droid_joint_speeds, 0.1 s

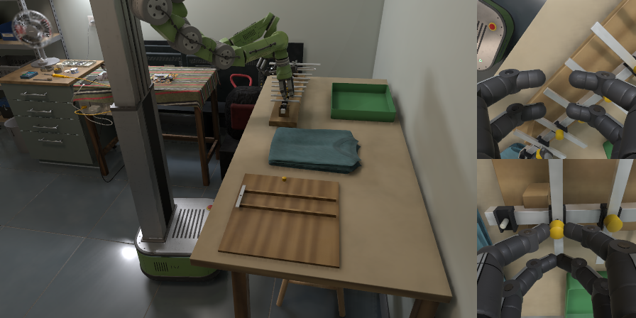R joints -39 40 5 49 139 106 104, 568 150 126, 19 -2 -98, 15 99 0, 11, tips 18 -12 146, 18 14 146, -18 5 145, -18 -6 145. L joints 18 -1 39 77 116 152 -51, 482 329 162, 0 0 -100, 86 51 0, 20, tips 18 18 131, 18 -18 131, -18 -18 130, -18 18 131. Torso joints 816. Base. Camera 469 -1478 827, -8 84 -54, 100 6 -4

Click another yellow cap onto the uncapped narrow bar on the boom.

[0.02, 0.02, -0.06, -0.05, 0.06, -0.12, 0.05, 1.00, 0.000, 0.000, 0.000, 0.000, 0.000, 0.000, 0.000, 0.000, 0.000, 0.000, 0.000, 0.000, 0.00, 0.00, 0.00, 0.00, 0.00, 0.00, 0.00, 0.84, 0.000, 0.000, 0.000, 0.000, 0.000, 0.000, 0.000, 0.000, 0.000, 0.000, 0.000, 0.000, 0.000, 0.000, 0.000, 0.00]
